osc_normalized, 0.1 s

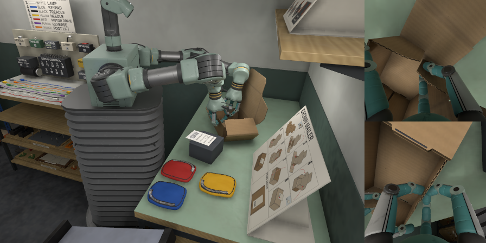R 496 -1 52, 17 1 -99, -98 -9 -17, 1, tips 0 -9 132, 5 6 132, -5 6 131. L 573 122 45, -17 -3 -98, 26 96 -8, 69, tips 0 3 145, 98 -57 127, -5 -9 146. Base. Camera 304 -1028 645, 1 87 -49, 100 -1 1

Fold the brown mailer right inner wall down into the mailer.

[0.000, 0.000, 0.000, 0.000, 0.000, 0.000, 0.80, 0.000, 0.000, 0.000, 0.000, 0.000, 0.000, 0.000, 0.000, 0.000, 0.003, 0.000, 0.006, 0.003, -0.021, 0.005, 0.25, 0.000, 0.000, 0.000, 0.000, 0.000, 0.000, 0.000, 0.000, 0.000, 0.000, 0.000, 0.000]
